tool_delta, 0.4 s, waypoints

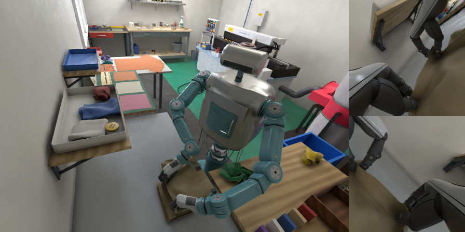R 14 794 491, -24 96 -14, -83 -27 -48, 0, tips 19 40 123, 20 57 126, 3 53 123. L 66 794 362, -36 93 8, 91 37 -21, 0, tips 16 -35 125, 21 -51 126, 4 -50 126. Base. Camera 860, 4 59 80, 100 -7 0

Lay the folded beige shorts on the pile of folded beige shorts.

R500500500500500500539t496480501i501517499m501521501 L500500500500500500538t499514499i499476499m500478499
